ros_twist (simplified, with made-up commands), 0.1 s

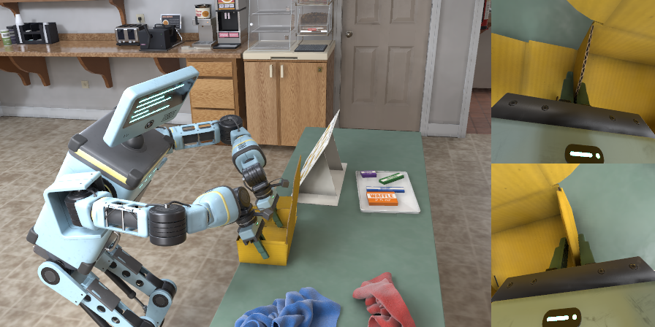R 594 -103 41, 43 -1 -90, -5 -100 -1, 20. L 608 124 18, 42 -2 -91, -5 -100 0, 2. Base. Camera 836 -1436 952, -20 89 -40, 98 19 -5

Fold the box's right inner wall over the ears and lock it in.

right_twist: {linear: {x: -0.002, y: -0.013, z: 0.001}, angular: {x: 0.01, y: 0.01, z: 0.07}}
right_gripper: {position: 0.012}
left_twist: {linear: {x: 0.000, y: 0.000, z: 0.000}, angular: {x: 0.00, y: 0.00, z: 0.00}}
left_gripper: {position: 0.000}
cmd_vel: {linear: {x: 0.000, y: 0.000}, angular: {z: 0.00}}
